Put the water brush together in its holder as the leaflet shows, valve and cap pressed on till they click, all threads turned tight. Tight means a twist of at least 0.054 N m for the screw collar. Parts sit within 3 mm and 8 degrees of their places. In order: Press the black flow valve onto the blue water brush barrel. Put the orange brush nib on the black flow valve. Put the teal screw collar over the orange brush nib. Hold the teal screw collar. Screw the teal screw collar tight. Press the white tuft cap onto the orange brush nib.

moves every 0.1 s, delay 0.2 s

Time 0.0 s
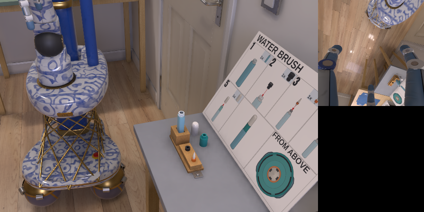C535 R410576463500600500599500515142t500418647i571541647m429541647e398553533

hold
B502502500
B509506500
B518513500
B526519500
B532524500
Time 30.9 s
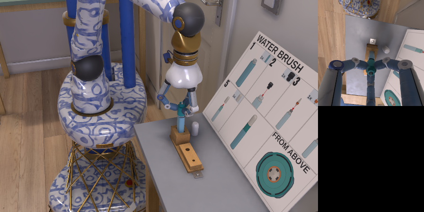C535 R518628429500600500599500484017t500483632i515508632m486508631e458556483

R500501500500553500500
R500501500500553500500
R500500500500553500500
R500500500500553500500
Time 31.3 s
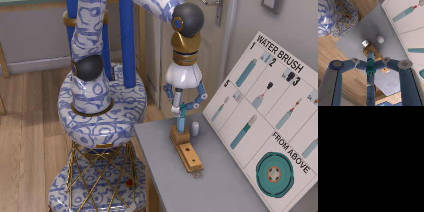C535 R518628429500600500558500418017t500483632i515508631m486507631e459556484

R500501500499553500500
R500501500499554500500
R500500501500553500500
R500500500500553500500
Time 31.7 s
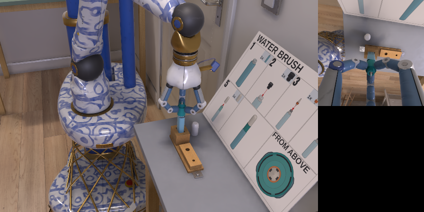C535 R518628429500600500481500402017t500483632i515508632m486507632e459556485

R500500500500553500500
R500500500500553500500
R500500500500553500500
R500500500499553501500
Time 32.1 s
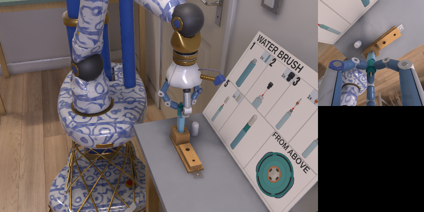C535 R518628429500600500416500445017t500483632i515508632m485507632e460556486

R500500500499553501500
R500500500499553500500
R500500500500550500500
R500500500500531500500
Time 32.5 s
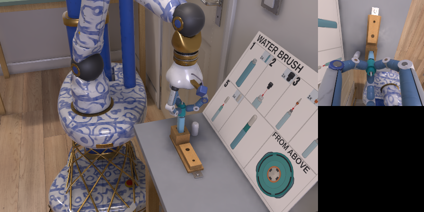C535 R518628429500600500402500522017t500483632i515508632m485507632e461556486

R500500500500511500500
hold
hold
Rt500505497i493497496m506495495
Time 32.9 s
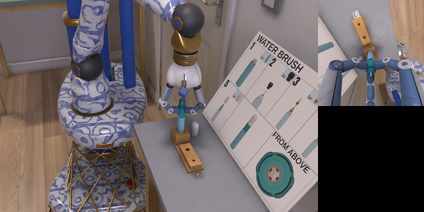C535 R518628429500600500418500557017t500483632i515508632m485507632e462556487

Rt500502499i497499499m502498499
R500500500500498500500t500499500i501500500m499500500
R500500500500494500500i501500500m499501500
R500500500500481500500t500498500i502501500m499501500
R500500500500467500500t500497500i502501500m498501500
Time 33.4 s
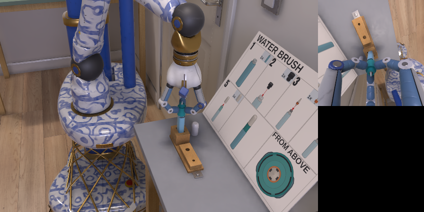C535 R518628429500600500417500556019t500483632i516508632m485507632e462556487

R500500500500456500500t500496500i503502500m497502500
R499500500500450500500
R499500500500448500500t500499500i501501500
R500500500501448500500m499501500
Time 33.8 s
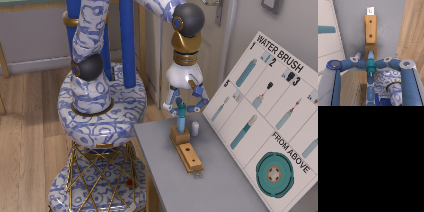C535 R518628429500600500401500514025t500479632i518509632m482509632e461556486

R500501500501448500500i500501500
R500501500500448500500
R500500500500447500500
R500500500500447500500t500499500m500501500
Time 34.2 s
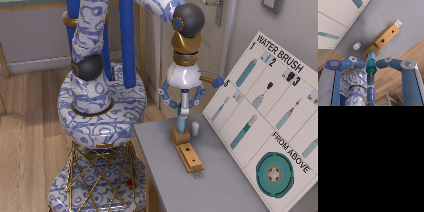C535 R518628429500600500420500440028t500478632i519511632m481510632e460556485

R499500499501448500500
R499500500501448500500
R500500500501448500500
R500500500500448500500
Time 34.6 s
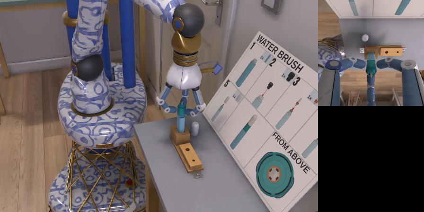C535 R518628429500600500487500401029t500477632i519511632m481511632e459556485

R500500500500448500500
R500500500500447500500
R500500500501447500500
R500500500501448500500
